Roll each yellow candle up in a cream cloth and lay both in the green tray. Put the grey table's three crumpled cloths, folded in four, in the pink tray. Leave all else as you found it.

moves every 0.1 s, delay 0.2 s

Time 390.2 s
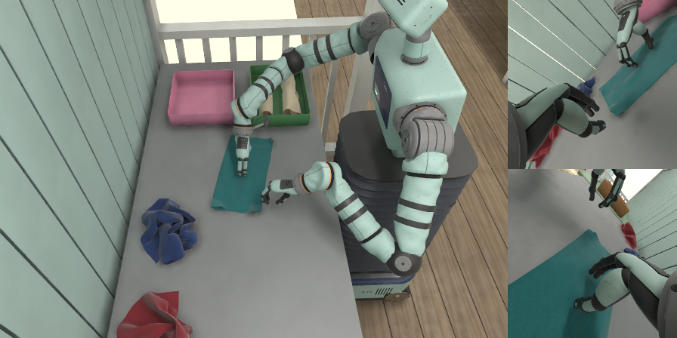C550 R491764472499600499485499401051t513508605i518571606m504572605e535715555 L514749426474596499595526485018t513476604i518445606m503445606e595737371

R501499500
R501499500
hold
hold
hold
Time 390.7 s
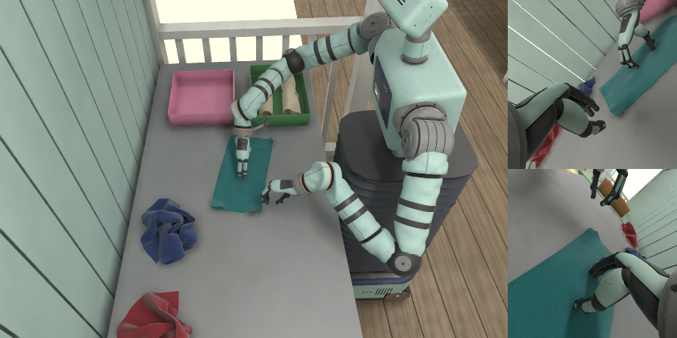C550 R491765472499600499485499401052t513507605i518571606m504572605e536715554 L514749426474596499595526485018t513476604i518445606m503445606e595737371

hold
R501499500
R501499499
R501499498
R500499497
R500500498
R501500500
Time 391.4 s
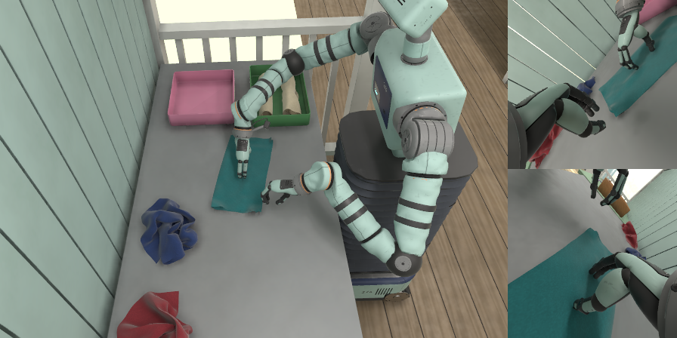C550 R491766471500600499485499401052t513507605i518571606m504572605e535716553 L514749426474596499595526485018t513476604i518445606m503445606e595737371

R501501501
R501501501
R501501500
hold
